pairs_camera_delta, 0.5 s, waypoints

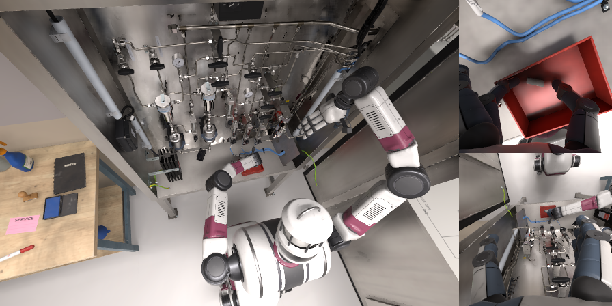R 348 -94 792, -9 45 89, -97 18 -19, 126, tips 0 -75 145, 23 74 147, 0 74 147, -23 74 147. L 121 68 1407, -10 13 99, 95 32 5, 54, tips 0 38 145, 23 -102 129, 0 -34 146, -23 -102 129. Camera 1299, 9 -45 -89

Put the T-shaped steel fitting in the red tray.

R: position x=+0 y=+0 z=+0 | L: position x=-6 y=-9 z=-41 rotation rx=-0.2 ry=-0.2 rz=-0.9 grip=-1 thumb thumb_x=+0 thumb_y=-1 thumb_z=+0 index index_x=+0 index_y=+0 index_z=+0 middle middle_x=+0 middle_y=+0 middle_z=-1 ring ring_x=+0 ring_y=+0 ring_z=+0
